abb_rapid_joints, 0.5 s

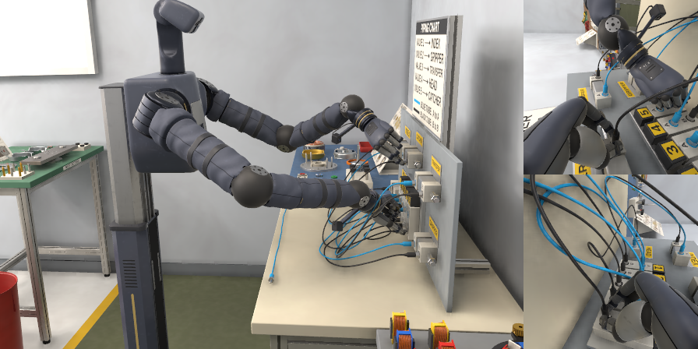R joints 61 33 -80 73 88 -20 -85, 689 -87 75, 76 6 -64, -7 100 0, 0, tips 17 36 124, 16 57 126, 7 44 65, -10 40 58, -21 40 53. L joints 59 10 -43 79 52 -59 -67, 691 -34 260, 76 -6 -65, 8 100 0, 0, tips 18 -36 124, 17 -57 125, 6 -44 66, -9 -40 58, -21 -39 53. Torso joints 770. Base. Camera 473 -1474 604, -12 96 -26, 99 11 -3
T_ROB_R: MoveAbsJ [60.9,32.5,-79.8,73.5,87.8,-20.0,-85.3], vmax, fine, tool0;
T_ROB_R: g_MoveTo 0.0;
T_ROB_R: Set_thumb [16.8,36.5,124.3];
T_ROB_R: Set_index [16.1,56.9,125.6];
T_ROB_R: Set_middle [6.7,43.8,65.4];
T_ROB_R: Set_ring [-9.6,40.1,58.3];
T_ROB_R: Set_little [-21.4,40.5,52.8];
T_ROB_L: MoveAbsJ [58.8,10.1,-42.8,79.5,51.5,-58.9,-67.2], vmax, fine, tool0;
T_ROB_L: g_MoveTo 0.0;
T_ROB_L: Set_thumb [17.9,-36.1,123.8];
T_ROB_L: Set_index [16.8,-56.7,125.1];
T_ROB_L: Set_middle [6.1,-44.1,65.9];
T_ROB_L: Set_ring [-9.4,-40.4,58.3];
T_ROB_L: Set_little [-21.0,-39.4,52.9];
Set_torso [770.0];
Set_base [0.0,0.0,0.0];

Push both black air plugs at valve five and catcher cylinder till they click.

T_ROB_R: MoveAbsJ [60.9,31.8,-78.7,71.6,89.8,-20.5,-88.1], vmax, fine, tool0;
T_ROB_R: g_MoveTo 0.4;
T_ROB_R: Set_thumb [18.5,65.1,111.4];
T_ROB_R: Set_index [21.0,28.7,111.6];
T_ROB_R: Set_middle [6.7,45.1,62.4];
T_ROB_R: Set_ring [-10.6,41.7,56.0];
T_ROB_R: Set_little [-21.4,41.5,50.8];
T_ROB_L: MoveAbsJ [59.5,9.8,-42.6,77.7,52.0,-58.2,-68.5], vmax, fine, tool0;
T_ROB_L: Set_thumb [17.7,-62.8,112.4];
T_ROB_L: Set_index [20.8,-30.7,112.1];
T_ROB_L: Set_middle [6.1,-45.1,63.2];
T_ROB_L: Set_ring [-10.4,-41.4,57.1];
T_ROB_L: Set_little [-21.4,-41.3,50.7];
Set_base [0.1,0.0,0.0];
